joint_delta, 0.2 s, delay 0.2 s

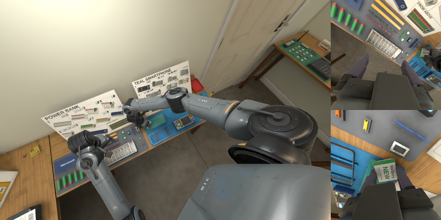R joints 52 12 -81 45 -72 -33 18, 483 -173 22, -8 -18 -98, 98 18 -11, 57. L joints 17 -7 -16 94 -6 -112 23, 495 87 221, 0 0 -100, 0 -100 0, 94. Torso joints 594. Base. Head -52 66. Camera 197 -47 902, 25 -32 -91, -79 -62 0

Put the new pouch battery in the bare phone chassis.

R503507504518487496512495 B500500500
